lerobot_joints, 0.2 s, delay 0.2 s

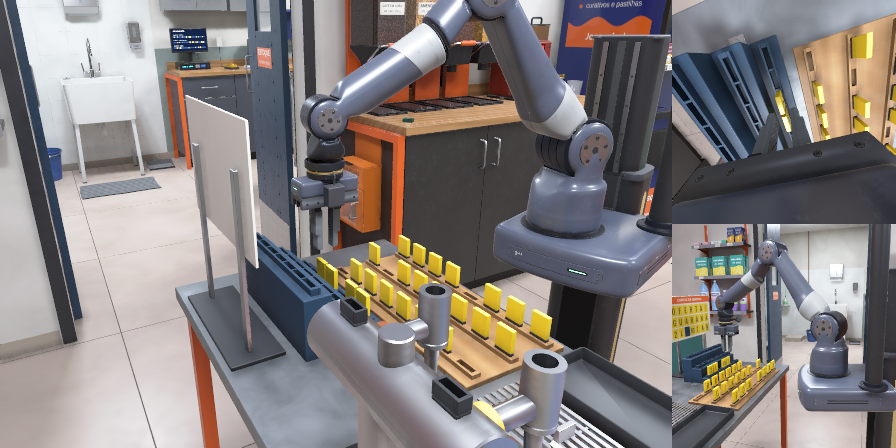R joints 28 45 75 0 59 -102, 516 -238 916, 1 0 -100, -96 26 -1, 20. Torso joints 501. Base. Camera 1112 414 1281, -65 -68 -35, -72 69 -1
{"j1.pos": 27.6, "j2.pos": 45.0, "j3.pos": 75.3, "j4.pos": 0.1, "j5.pos": 59.2, "j6.pos": -102.4, "grip.pos": 18, "t1.pos": 501.4, "forward.pos": 0.0, "left.pos": 0.0, "turn_left.pos": 0.0}

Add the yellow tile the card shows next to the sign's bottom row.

{"j1.pos": 23.9, "j2.pos": 39.2, "j3.pos": 88.5, "j4.pos": 0.1, "j5.pos": 51.9, "j6.pos": -98.7, "grip.pos": 18, "t1.pos": 501.3, "forward.pos": 0.1, "left.pos": -0.1, "turn_left.pos": 0.0}
